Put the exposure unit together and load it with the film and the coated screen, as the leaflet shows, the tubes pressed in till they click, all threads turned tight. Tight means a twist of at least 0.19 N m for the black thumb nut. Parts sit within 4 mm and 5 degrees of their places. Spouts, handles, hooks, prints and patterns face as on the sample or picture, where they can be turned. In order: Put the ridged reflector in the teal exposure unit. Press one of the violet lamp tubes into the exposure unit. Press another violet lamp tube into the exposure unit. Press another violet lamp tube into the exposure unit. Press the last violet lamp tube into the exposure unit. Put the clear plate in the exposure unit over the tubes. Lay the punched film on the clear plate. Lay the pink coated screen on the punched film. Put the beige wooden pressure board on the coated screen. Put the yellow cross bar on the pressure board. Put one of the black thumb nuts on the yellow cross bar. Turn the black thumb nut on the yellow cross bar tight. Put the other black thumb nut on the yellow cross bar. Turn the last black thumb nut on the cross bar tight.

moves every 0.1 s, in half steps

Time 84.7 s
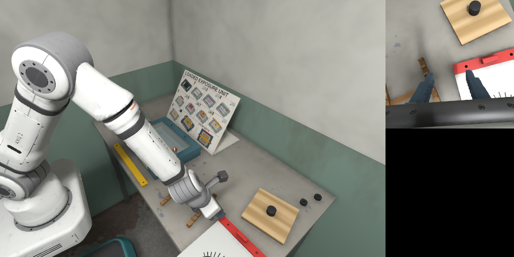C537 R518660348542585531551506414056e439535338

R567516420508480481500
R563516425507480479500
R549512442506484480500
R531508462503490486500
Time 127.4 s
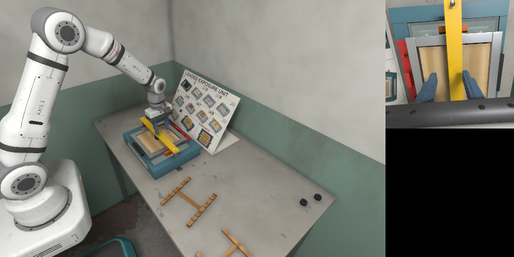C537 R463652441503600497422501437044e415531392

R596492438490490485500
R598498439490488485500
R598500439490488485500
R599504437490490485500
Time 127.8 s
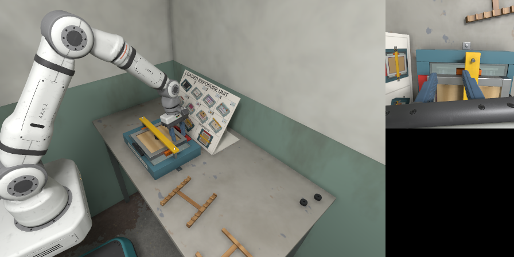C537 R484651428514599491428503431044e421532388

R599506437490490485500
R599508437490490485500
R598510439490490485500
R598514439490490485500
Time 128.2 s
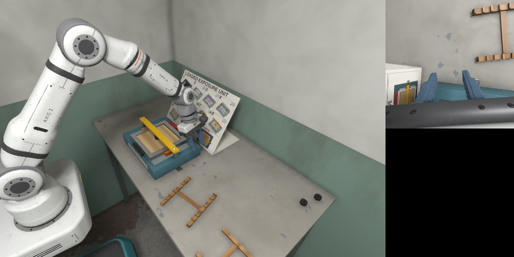C537 R504653414524596485434505425044e430536385

R598514439490490485500
R596516438490490485500
R595518440490490485500
R595520440489490487500
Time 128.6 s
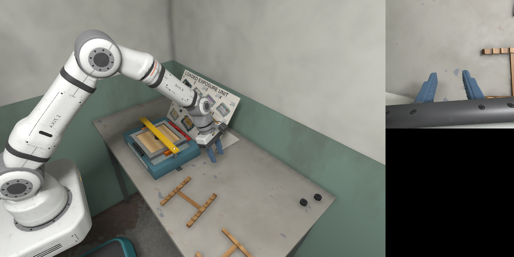C537 R524657401534592480440505420044e440542381

R597520441490490488500
R595520440491490486500
R595518440490490485500
R597518441490488485500
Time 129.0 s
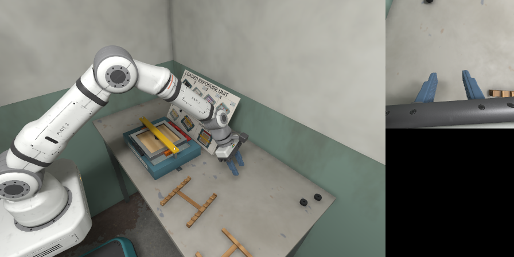C537 R544661388543587476446504416044e450550377

R597518441490488485500
R597518441490490485500
R597518441491490484500
R596518442491488484500
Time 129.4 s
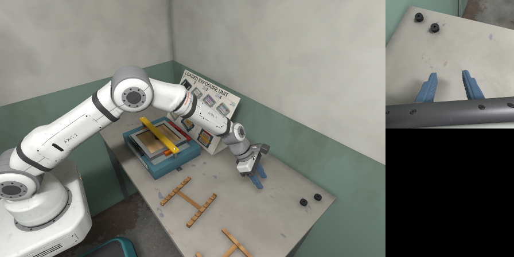C537 R564665375553580474453503412044e459561372

R596518442490488485500
R594516443490490485500
R589516448491490486500
R569512460492492489500
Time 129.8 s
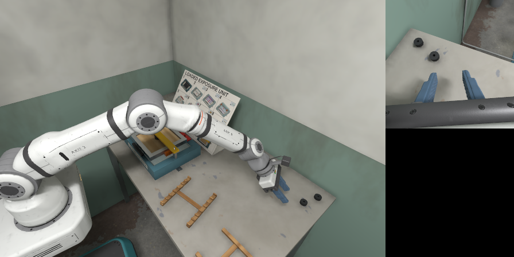C537 R583668364562573473460500409044e468574366

R545506474495494493500
R522502489
hold
hold
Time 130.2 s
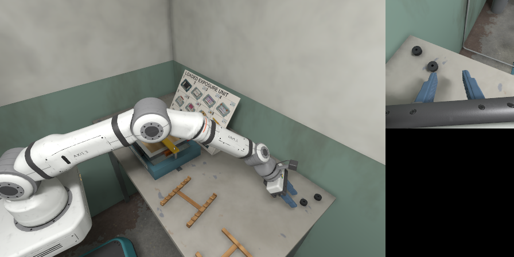C537 R587669361564572473461500408044e470580364

hold
hold
hold
B505500500
R500500500 B515500500
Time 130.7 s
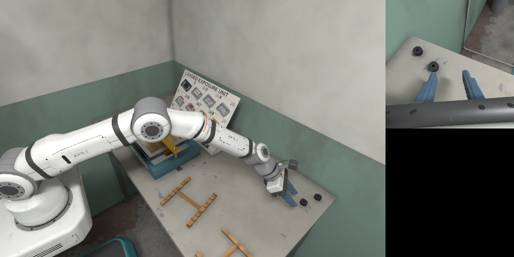C537 R588668362565571473461500408044e471580364

B525500500
R504504502500500500500 B532500500
B536500499
B538500499
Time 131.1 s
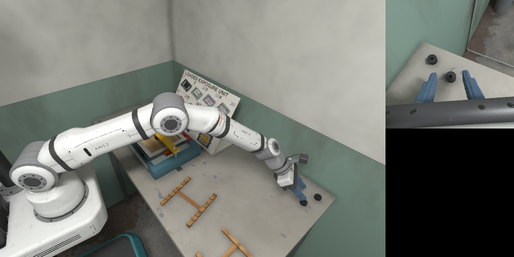C537 R600669369565571473461500408044e481580371

B536500499
B531500499
B523500499
B513500499
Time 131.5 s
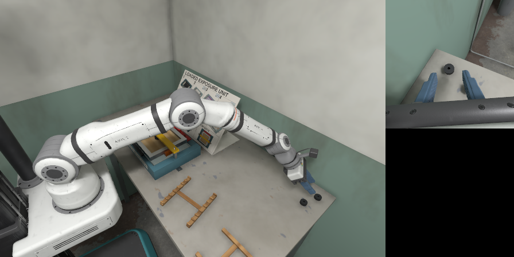C537 R610669375564572473461500408044e492580377

hold
hold
hold
hold
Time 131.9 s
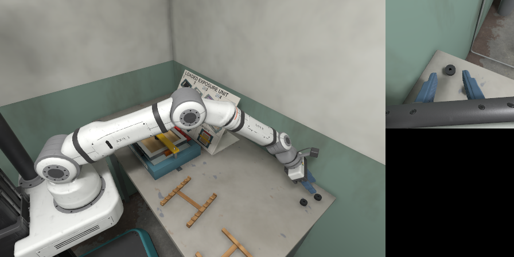C537 R611669375564572473461500408044e493580378

R505508498 B500500500
R510520494
R521538491
R526546489
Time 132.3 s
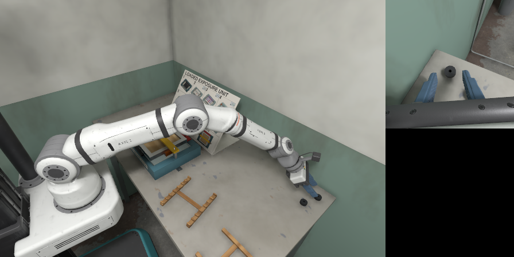C537 R614674374564572473461500408044e495585377

R524542490
R517532493
R514520496
R509514496
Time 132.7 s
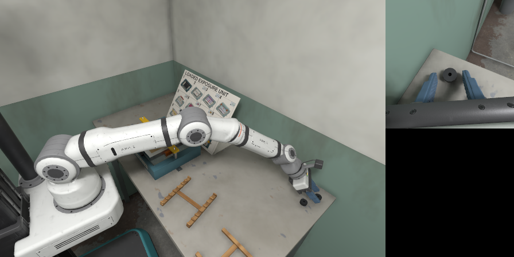C537 R617681373564572473461500408044e498595377

R504508497
R501502498
hold
R500498500498500499460
R500500500500500500460
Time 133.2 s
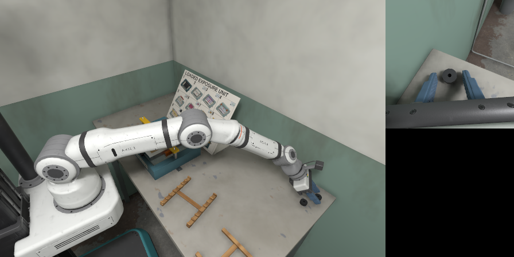C537 R618681372565571473461500408044e498597376

R499500502500500500460
R500500500500500500465
R500498500
hold
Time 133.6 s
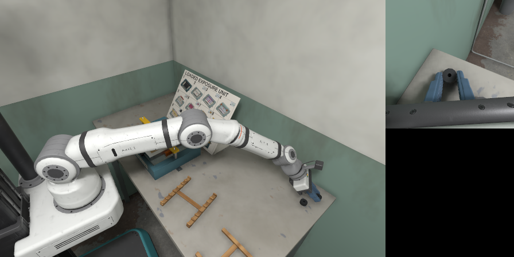C537 R618681372565571473462500408024e498597377

hold
hold
R498484499
R494468503
R468456517500496500500
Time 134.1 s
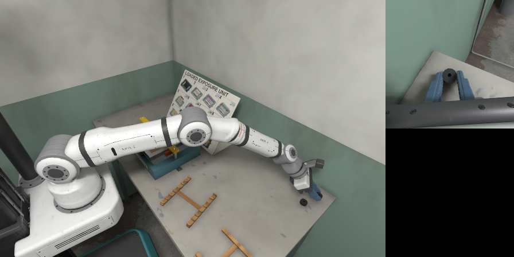C537 R617678372565571473462500408024e497594377

R439458533500490500500
R417466546500486500500
R405478551500484500500
R402488552500484500500
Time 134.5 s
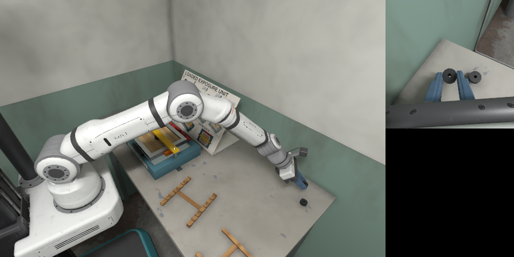C537 R602671381567571479470500405024e490573380

R401488554501484503500
R399486553501484503500
R401486554500484500500
R402488552500484500500
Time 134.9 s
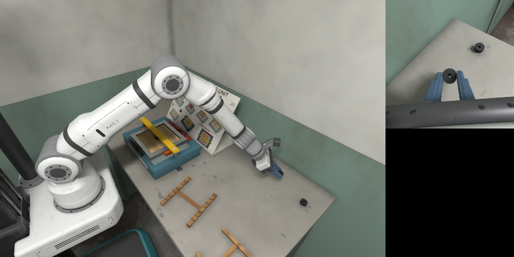C537 R581668392569571487481500402024e481557384

R402488552500486500500
R401486554500486500500
R401486554499484502500
R404486553499484502500
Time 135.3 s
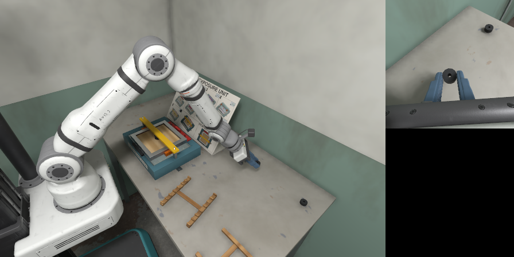C537 R561665404570571494492499400024e471546389

R404486553500484500500
R403486555500484500500
R401486554502484501500
R402486552502484501500
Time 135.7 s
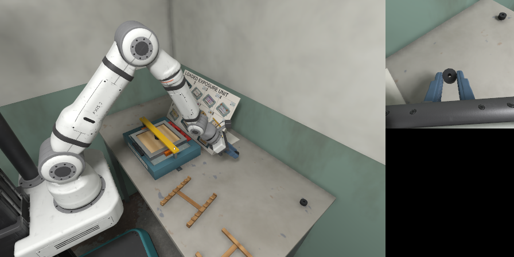C537 R540662415570571502504500400024e460538394

R401486554500484500500
R403486555500484500500
R401486554499484502500
R402486552499484502500
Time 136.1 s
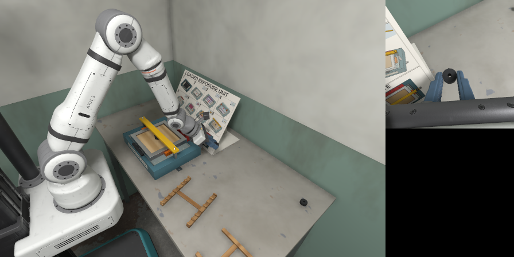C537 R520659427570571510515499401024e448532398

R401486554500484500500
R403486555500484500500
R401486554502484501500
R401484554502482501500
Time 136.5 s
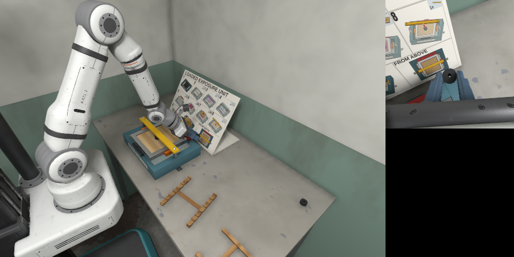C537 R499656438568571518527499404024e436528402

R401486554500482500500
R401486554499484502500
R401486554499484502500
R401484554500484500500
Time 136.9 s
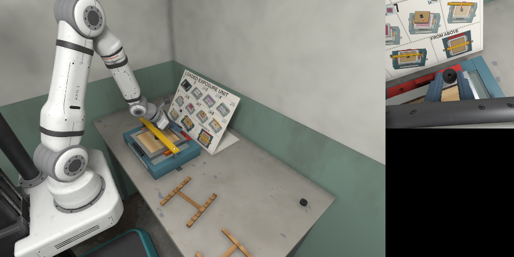C537 R478653450565571526538499408024e423525405

R401486554500484500500
R401486554502484501500
R401486554502484501500
R399484553499482502500
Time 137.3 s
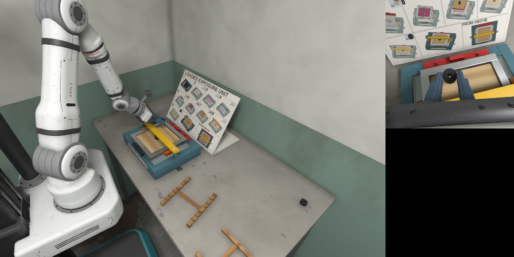C537 R458650461562571534548499412024e411523406

R401484554499482502500
R404484553500484500500
R410488550500486500500
R434500535500490500500
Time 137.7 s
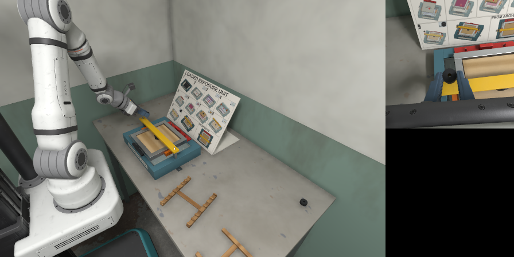C537 R437647472558571540558499419024e402522406

R462508521502492501500
R486508509
hold
R500500500
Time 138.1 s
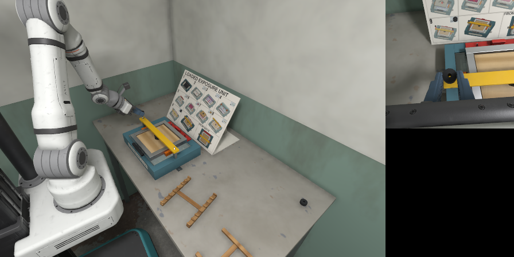C537 R432648475556571543561500421024e399523408

hold
R502502501
R504508502
R504516505
R504520505
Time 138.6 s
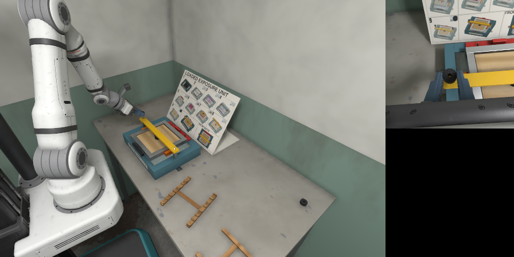C537 R433650475556571543561500421024e400524410

R501520503
R500514500
R498512499499500502500
hold
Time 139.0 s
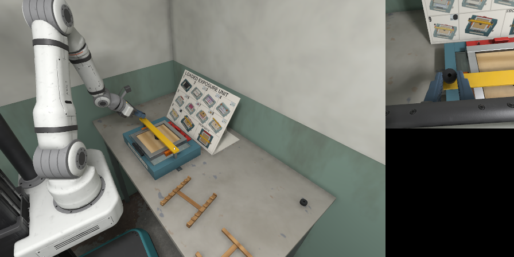C537 R433652476557570543561500420024e400526413

R498512499496500503500
hold
hold
R498502499
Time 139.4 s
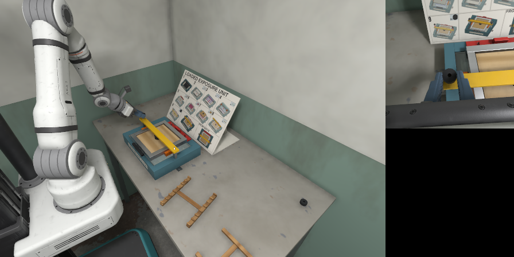C537 R433652476557570543560499420024e400526413

R498492499
R500482500
R500474500
R500482500
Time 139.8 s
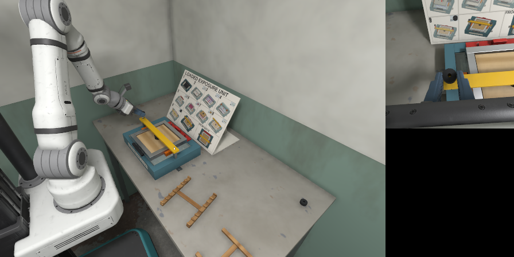C537 R433649476556571542561499420024e400524409

hold
hold
hold
R501510498
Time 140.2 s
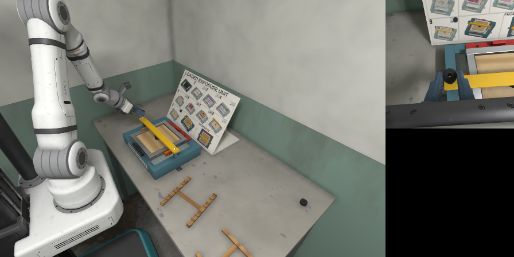C537 R433648476556571542561499420024e400523409

R501518498
R500522500
R500518500
R500514500
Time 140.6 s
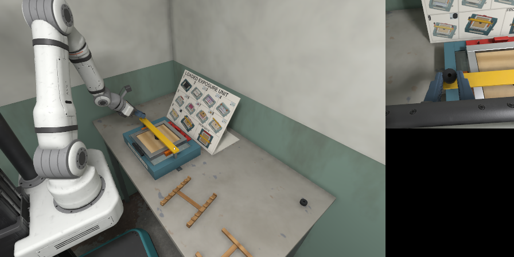C537 R433652476556571542561499420024e400526412

R500512500
hold
hold
R500504500
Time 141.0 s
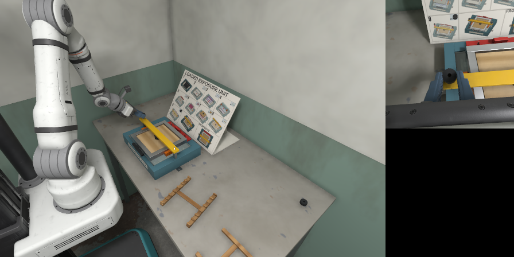C537 R433652476557570543561499420024e400526413

R498498499
R496496498499500502500
R497496496
R496502498
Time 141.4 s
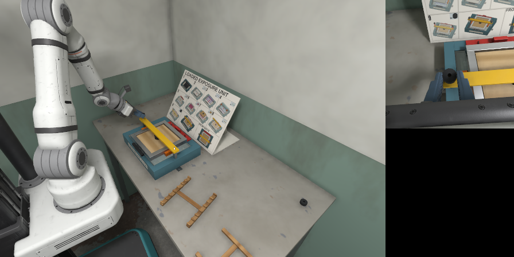C537 R433652475556571542561499420024e400525412

R498506499
R500510500
R500510500
hold
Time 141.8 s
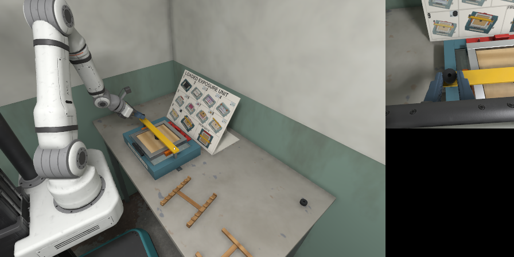C537 R433654475556571542561499420024e400526413

hold
R500500500500500500510
hold
hold
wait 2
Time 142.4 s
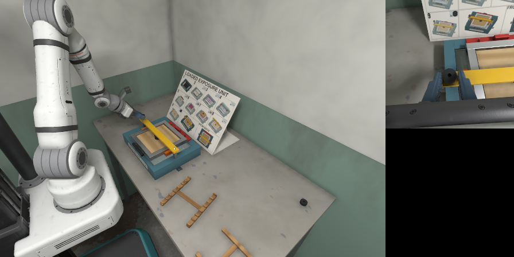C537 R433654475556571542561499420033e399526414

hold
hold
hold
R503502499490500510500
R503502499481500524500
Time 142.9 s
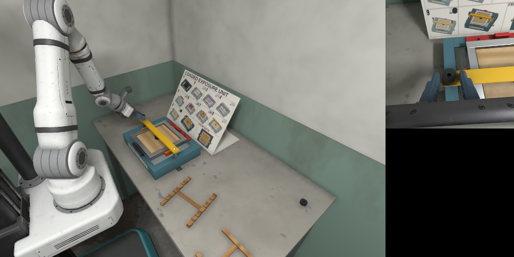C537 R433654475553576539561498420034e400526413

R502500501478500529500
R500500500478500529500
R499502502479500527500
R502502501481500526500
